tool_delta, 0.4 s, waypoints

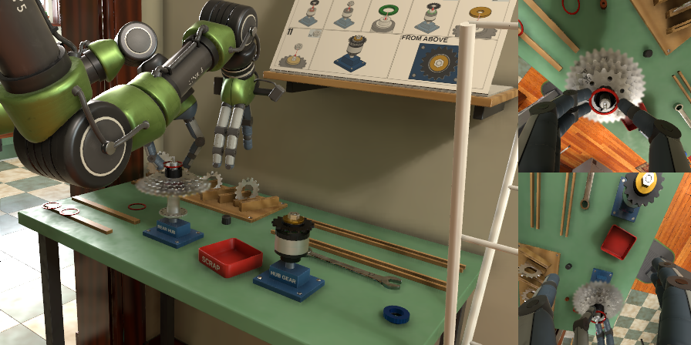R -30 235 936, 0 100 0, -27 0 -96, 126, tips 0 -75 146, 12 74 147, -12 74 147. L -158 279 1003, 0 100 0, 100 0 9, 36, tips 0 27 145, 12 -26 146, -12 -26 147. Base. Camera 435, 1 28 96, 100 -5 0

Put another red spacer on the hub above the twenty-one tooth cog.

R500500500500500500500i500500500m500500500 L500502503500500500485t500493498i500505499m500505499 B500500500
